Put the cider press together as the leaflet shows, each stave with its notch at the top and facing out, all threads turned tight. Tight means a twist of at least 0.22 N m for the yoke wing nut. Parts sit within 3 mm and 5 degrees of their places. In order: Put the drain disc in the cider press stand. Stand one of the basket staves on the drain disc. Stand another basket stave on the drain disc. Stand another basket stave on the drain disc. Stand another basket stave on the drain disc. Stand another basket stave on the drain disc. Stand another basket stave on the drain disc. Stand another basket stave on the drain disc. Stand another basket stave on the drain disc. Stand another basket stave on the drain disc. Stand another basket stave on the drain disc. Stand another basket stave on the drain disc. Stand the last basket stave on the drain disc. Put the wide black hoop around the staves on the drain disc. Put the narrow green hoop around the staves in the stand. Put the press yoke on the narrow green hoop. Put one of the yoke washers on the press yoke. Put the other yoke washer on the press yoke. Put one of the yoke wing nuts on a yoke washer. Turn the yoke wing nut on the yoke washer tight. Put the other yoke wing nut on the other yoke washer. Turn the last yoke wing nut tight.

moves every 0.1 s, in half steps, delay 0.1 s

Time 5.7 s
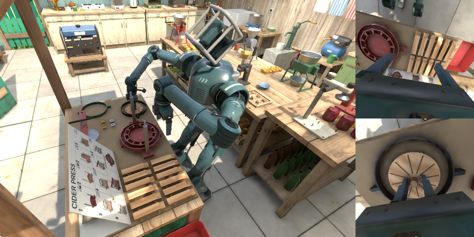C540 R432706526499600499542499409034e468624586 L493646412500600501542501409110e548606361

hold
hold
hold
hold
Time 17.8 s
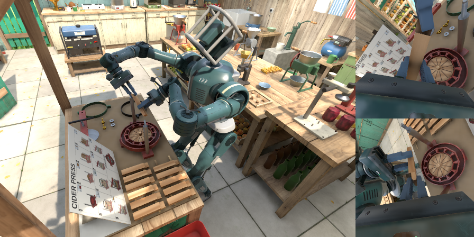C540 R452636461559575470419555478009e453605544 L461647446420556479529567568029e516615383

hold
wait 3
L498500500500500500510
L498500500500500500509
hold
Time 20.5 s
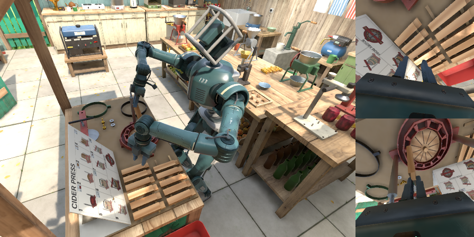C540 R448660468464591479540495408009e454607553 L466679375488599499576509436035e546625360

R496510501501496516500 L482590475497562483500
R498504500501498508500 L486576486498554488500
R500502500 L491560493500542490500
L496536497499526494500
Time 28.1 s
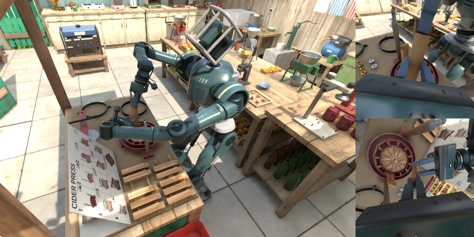C540 R454644448473591467470460413009e453603538 L450662443529539587592512463029e509638395

L500500500500500500509
hold
hold
L499498494
R502500502502500498500 L496494485
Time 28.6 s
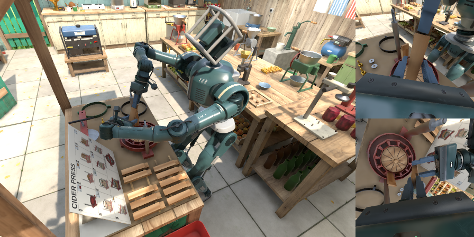C540 R454644448473591468470460413009e453603538 L450662442529539587592512464038e509638395

R504502511508500489500 L495498467495504507500
R509502522516500474500 L499512445485508518497
R505502519524502463500 L508534424473512528500
R497500504531506454500 L518562410462518538500
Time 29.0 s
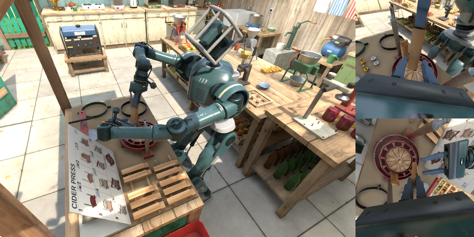C540 R455645451489597478464476410009e452604536 L450665432528552581588519457035e509634393

R485504477535510457500 L523578404457522544500
R470514449532512467500 L521580406453526543500
R464530436523514483500 L516574409451528541500
R467548442514518500500 L509566414450530537500
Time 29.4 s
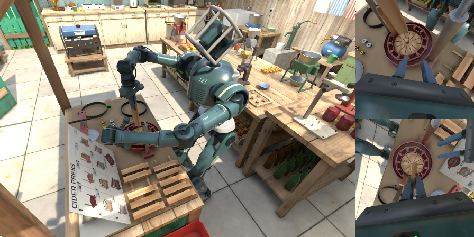C540 R451647444513599499456505411009e455606515 L454680414520580557573526437035e519633380

R470558457506518515500 L503558419450528533500
R476562470499516522500 L497550429453528529500e526484474
R483552481497512522500 L495542441456526525500
R491536491498508516500 L493536456460524520500
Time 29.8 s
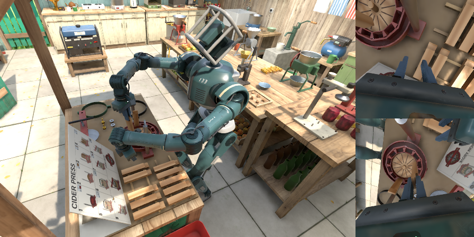C540 R445660435502600501444502417009e456610508 L454693396506598518550512414035e525631374

R495518495 L492528470470518513500
R496506499497502504500 L495518483480512509500
L497510491489506504500
hold
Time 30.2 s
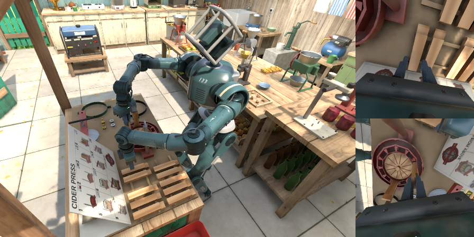C540 R444663434498600500442499418009e456611508 L453697392500600502541502409035e525630373

hold
hold
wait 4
R502502500 L502508500
R502506500 L502518500
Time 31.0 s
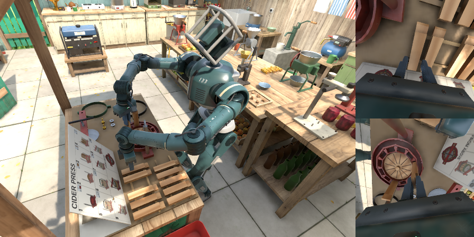C540 R444662434498600500442499418009e456611508 L453697392499600501541501409035e525631373

R502510500 L500530498
R502512502 L500540498
R502514502 L500540498
R500516500 L500532500
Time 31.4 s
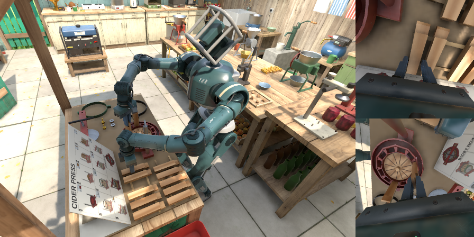C540 R445665435498600500442499418009e456612509 L453705391500600501541501409035e525634374

R500512500 L498516502
R500506500 L500508500
hold
hold
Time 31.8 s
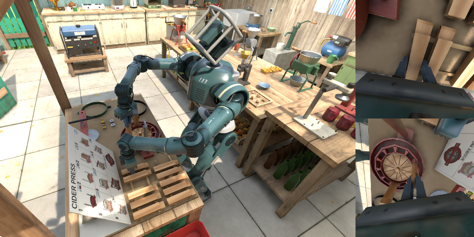C540 R445667435498600500442499418009e455613509 L453708391500600501541501409035e525636374

L500500500500500500485
hold
hold
hold
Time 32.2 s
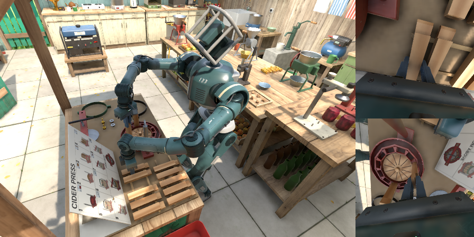C540 R445667435498600500442499418009e455613509 L453708391500600501541501409029e525636374

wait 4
R500504500 L500490500
R500510500 L500476500
R500516500 L501452494502500502500
R500520500500500500510 L504430486503498505500
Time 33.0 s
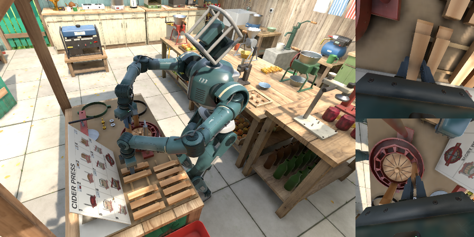C540 R445669435498600500442499418010e455614509 L453701391498600501541502409029e526633373

R500516500 L507412467507496507500
R502508500 L514406450511494510500
R502502500 L519410432517490509500
L521414418521486507500
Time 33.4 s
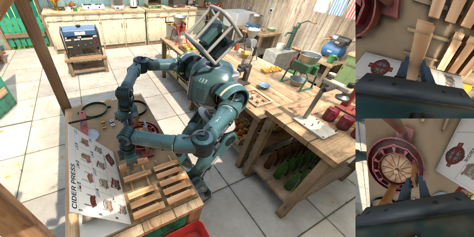C540 R445671435498600500442499418019e455615509 L456683381492599509545511411029e535626366

R500494500 L522420412525482506500
R498482498500498500500 L521424416530478503500
R499458492496488499500 L514430439539472498500
R501434480490474498508 L500440474546466491500
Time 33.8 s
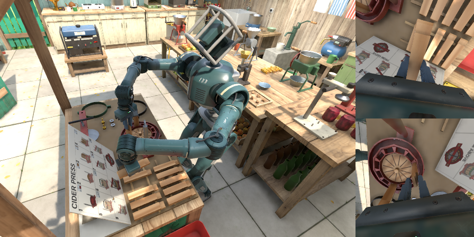C540 R445664433498600498447497415019e455613509 L460665363487593534561535429029e541622362

R500416464482456499500 L481462529553462484500
R500412447476442500500 L467486582556462478500
R497412443475438504500 L460504611559462471500
R496422447477444506500 L461512619558464467500
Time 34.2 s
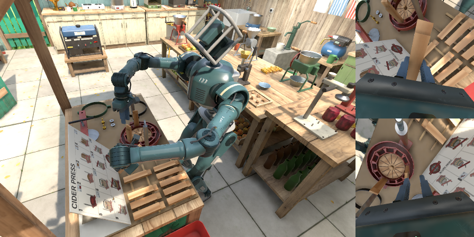C540 R445646423501598481486481403027e458607506 L453663381488574566584544467029e532626368

R496438459481454505500 L464514616559468463500
R496458471485466504500 L467512606557474462500
R497478483491482503500 L471510593553478460500
R499492494496492501500 L478508577547482461500
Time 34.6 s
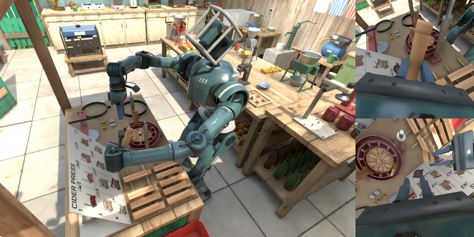C540 R444638418504596473506473404027e460605503 L447665401491549587596527495029e524636375

R500498498498498502500 L483504558540488466500
L487504543531492470500
L492502527519494481500
L496500514509496491500
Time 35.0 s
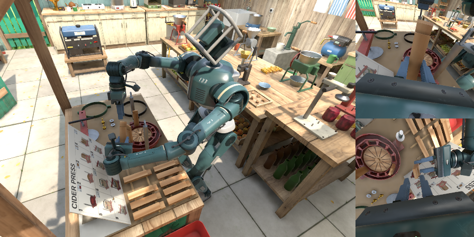C540 R444638417503596472507472404027e459605503 L444666410492529596600505506029e519642382

L499498504505498497500
hold
hold
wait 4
R500506498
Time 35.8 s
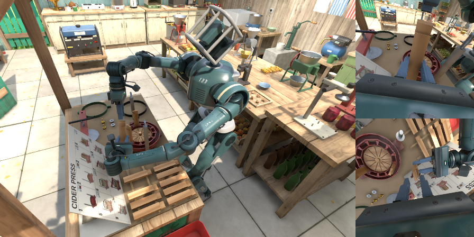C540 R444638417503596472507472404027e459605503 L444666411492527596600504507029e519642382

R501512496
R501524492
R502532490
R502532490500500498500
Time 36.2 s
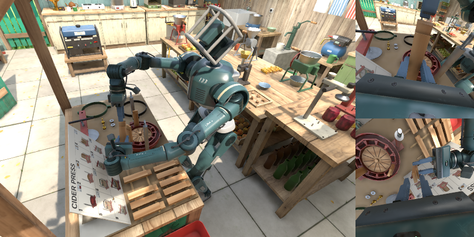C540 R444643416503596472507472404027e459607502 L444666411492527596600504507029e520642382

R501526492
R501516494
R500508498
hold
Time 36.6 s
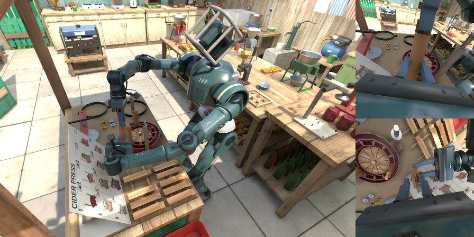C540 R444646415504596472507472404027e459609501 L444666411492527596600504507029e520642382

hold
hold
R500500500500500500473
hold
hold
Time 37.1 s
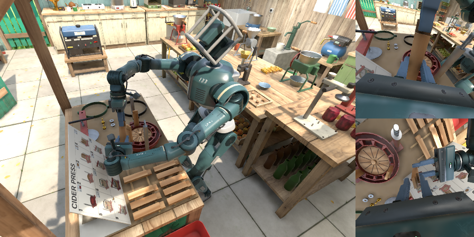C540 R444646415504596472507472404013e459609501 L444666411492527596600504507029e520642382

hold
R500500500
hold
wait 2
L500500500500500500510
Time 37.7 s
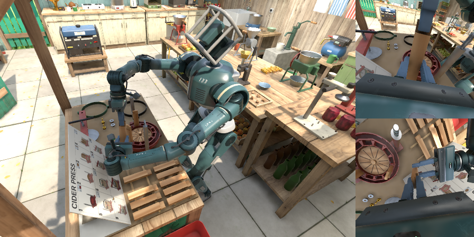C540 R444646415504596472507472404009e459609501 L444666411492527596600504507030e519642382

L500500500500500500509
hold
hold
R502500500 L501498494
R503502505502500500500 L502496484
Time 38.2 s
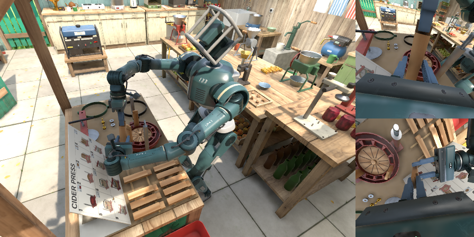C540 R445646415504596472507472404009e459609501 L444665411492527596600503507038e519642382

R510514516506504499500 L504498472493504507512
R520532529515508496500 L509504459481508515500
R530546543521512495500e492506515 L516518452468514525500
R534550552525514496500e491506517 L522536451452520533500
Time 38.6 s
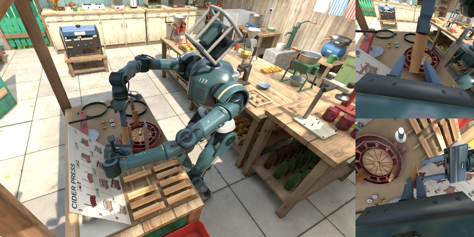C540 R448652421505598481501481402009e458610504 L446667403494539592599515500050e518638382

R532548552525514496500e491504517 L526548453443528538500e535476457
R525542546523514497500 L527554458441532539500e538476453
R517530533516510501500 L525558459442536535500
R508518515510506500500 L525558459442540531500
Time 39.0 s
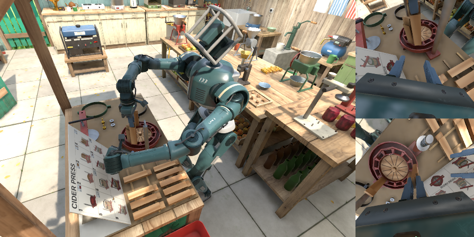C540 R454661430505600496492497400009e457611506 L451678393497572569588535468050e526634373

R503508507 L523556459441542527500
R502502502502500500500 L522552463444544524500
R500500500 L517548466447544518500
L515544472449540512500
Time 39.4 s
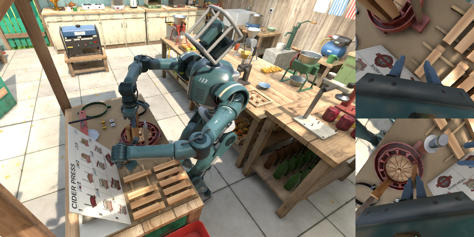C540 R454663431505600499491499400009e457612506 L456689385499594534565527429050e532631368

L512538478454536507500
L507530483461532504500
L504522488469526503500
L501514492480516501500
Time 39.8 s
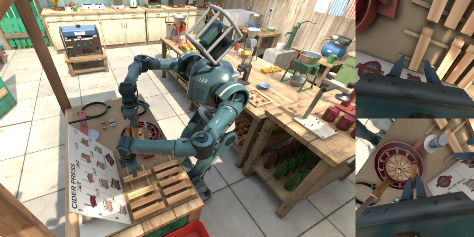C540 R454663431505600499491499400009e457612506 L458696381499600505544505411050e532629368

L501506496490508500500
hold
hold
hold
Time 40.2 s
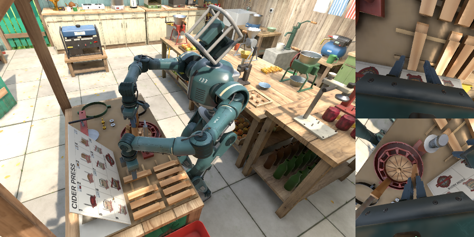C540 R454663431505600499491499400009e457612506 L458697381499600500541501409050e531629368

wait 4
R500502500 L500508500
R500504502 L500518500
R500510502 L500532500
R500512502 L502540498
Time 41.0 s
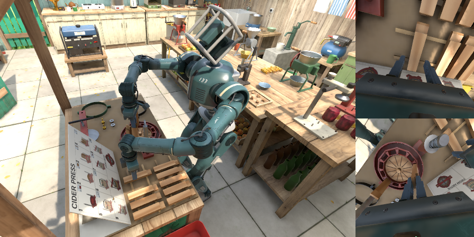C540 R454664431505600499491499400009e457612506 L458701381499600500541501409050e531631369

R500514502 L502540498
R500512502 L500532500500500500470
R500510500 L500518502
R500506500 L498508502
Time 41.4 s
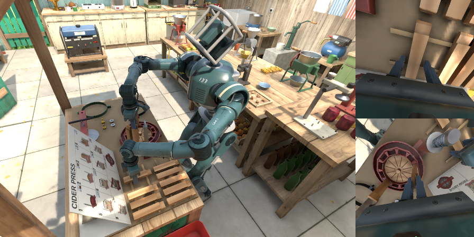C540 R454666431505600499491499400009e456613506 L458707381499600500541501409037e531634369

L500502500
hold
hold
R500504500 L500492500
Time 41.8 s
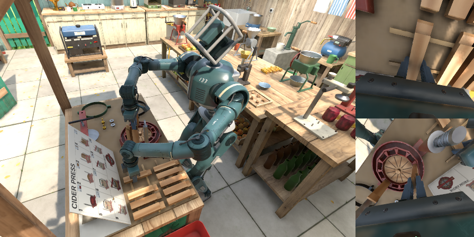C540 R454667431505600499491499400009e456614506 L458708381499600500541501409029e531634370

R500510500 L500478498
R500516500 L499452492501498504500
R500518500498500498510 L501430480501494508500
R500514500 L504414460502488514500
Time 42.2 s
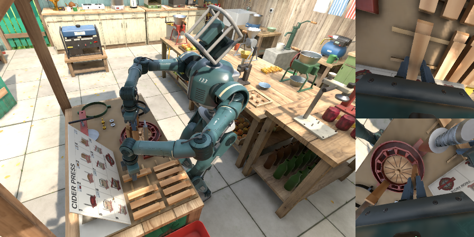C540 R454670431506600498491499400019e456615506 L458696378495600501544503410029e533630367

R500508500500500500500 L507406442505482519500e556456464
L509402429511478520500
L510404427516478517500
R500492500 L505402432522476512500
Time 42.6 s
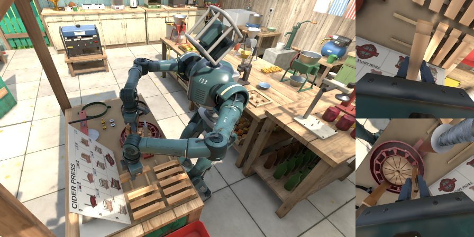C540 R454670431505600498491499400019e456616506 L460675363481598508556517419029e545622361

R498482500 L499400445527472506500
R495458495491500503500 L488404484536468502500
R490432488481498507508 L475422530543468495500
R481410481468494511500 L466450576549470487500
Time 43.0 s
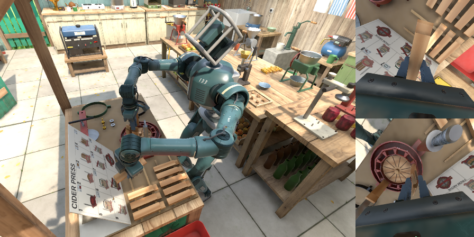C540 R453662430503600492491492401023e456612509 L458658361477594527571535439029e543618362

R474398472459492514500 L461476609553470482500
R474400470457494516500 L460498625557470474500
R478408472461494514500 L464508626558474469500
R483428479470494513500 L469514619556478466500
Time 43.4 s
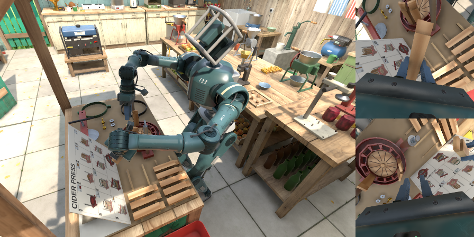C540 R448641424493593463499463407027e454606517 L449656386484579559588539471029e531622368

R488448484476494510500 L473514605554480464500
R493470491 L478512588550484465500
R497488495494498501500 L483510572544488466500
L488506551532492475500
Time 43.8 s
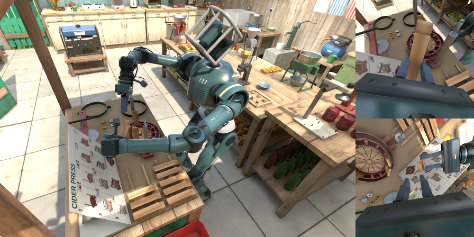C540 R446633422490587453503453412027e454605520 L444659405493556583598521494029e522630376

L493504533523496481500
L498500516514498490500
L499500506
hold
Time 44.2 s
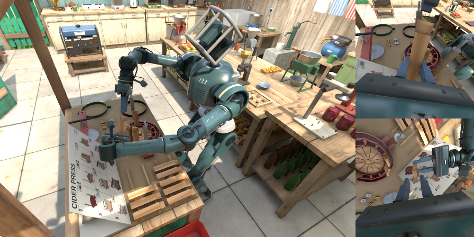C540 R446633422490587452503452412027e454605520 L443659410496546589599512498029e519633380

hold
hold
L500500500
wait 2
R500506498
R499512494502502502500
R498520488
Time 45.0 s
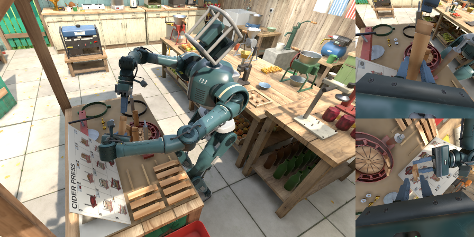C540 R446635421490587453503453412027e454606520 L443659410496546588599512498029e519633380

R497526483
R497530483
R496526485
R497516491
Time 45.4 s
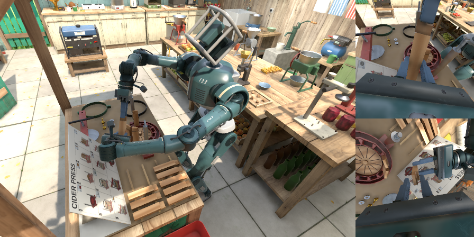C540 R446640418489588453503453412027e454608517 L443659410496546588599512498029e519633380

R499508496
hold
hold
R500500500500500500473
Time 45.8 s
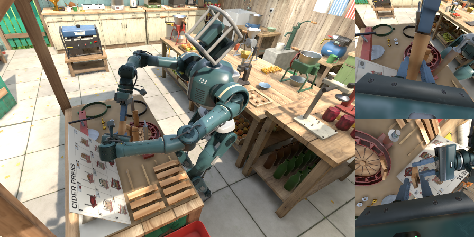C540 R445641417489588453503453412027e454609516 L443659410496546588599512498029e519633380

hold
hold
hold
hold
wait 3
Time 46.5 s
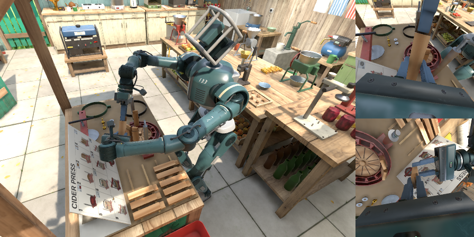C540 R445641417489588453503453412009e454609516 L443659410496546588599512498029e519633380

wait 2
L500500500500500498510
L500500500500500498509
L500500500500500500500
hold
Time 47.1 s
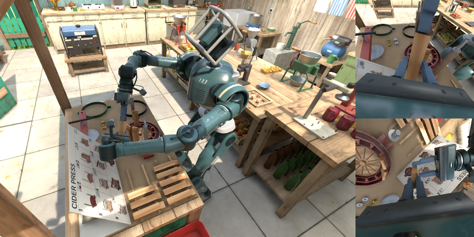C540 R445641418489588453503453412009e454609516 L443659410496546588599512498038e518633380

R500500502500502500500 L501498494
R497502504502504498500 L501492484
R487510518505518493500 L509492471493504505500
R470524538511538483500 L523496455482510513497
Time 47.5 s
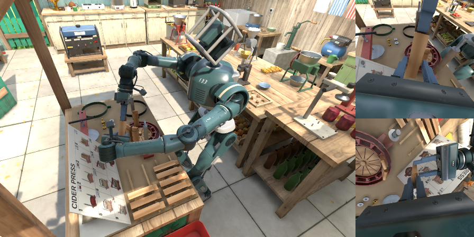C540 R444642419489589455497455411009e454609517 L444658407496548588599513497038e518632380

R453538557518556476500e496496514 L542512450470518522500e544476452
R443546564520566475500 L561532457461526528500
R445546566522570475500 L574548465455530531500
R461550565522570475500 L590560472450536533500
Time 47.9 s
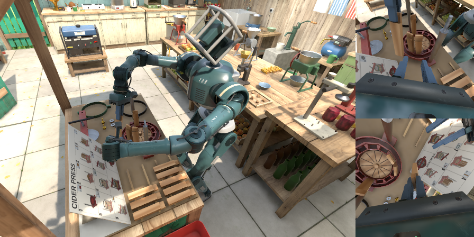C540 R433652432489596474449472418009e453609519 L456664397498570572592528475035e532628368

R483550558522566477500 L600570481446542532500
R513542545521560481500 L604576492445546526500
R534530528521552485500 L599572499448548522500
R539520512516540488500 L590570506451546517500
